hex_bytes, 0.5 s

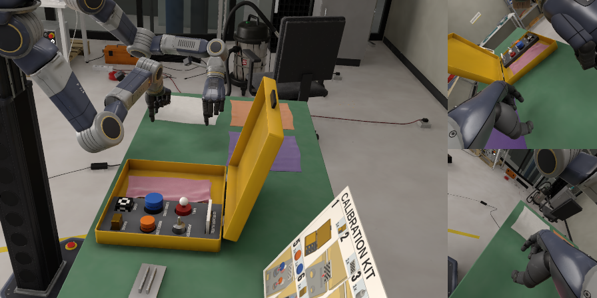R -206 670 1380, 0 100 3, 8 -3 100, 29, tips 15 16 124, 15 77 125, 7 44 74, -10 40 66, -22 39 59. L -18 668 1363, 0 100 -2, 8 2 100, 29, tips 15 -16 124, 15 -77 125, 6 -43 74, -10 -40 66, -22 -39 59. Base. Camera 771, 3 50 87, 100 -6 0

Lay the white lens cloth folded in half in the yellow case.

7FF821809800800800B138008008008008008008008008008008008008008008007FF821807800800800B208008008008008008008008008008008008008008008007ADD6F806
